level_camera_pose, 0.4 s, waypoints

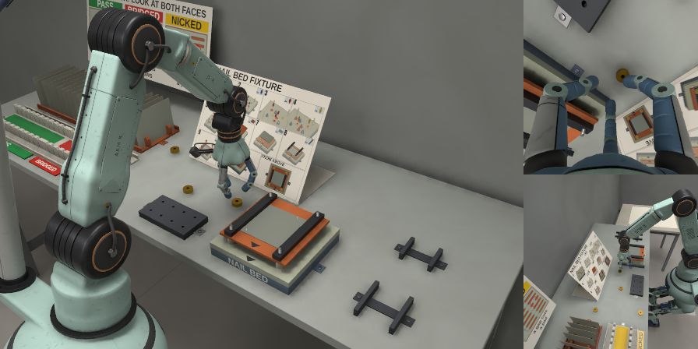R -102 776 1084, -1 100 -2, 43 2 90, 42, tips 0 -29 146, 25 15 146, -25 14 146. Base. Camera 853, -2 56 83, 100 4 0
R474694521499600498543502590042t500500500i500500500m500500500 B500500500

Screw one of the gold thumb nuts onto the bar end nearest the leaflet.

R475700528500600500507500600041i500500501m501500499 B500501500
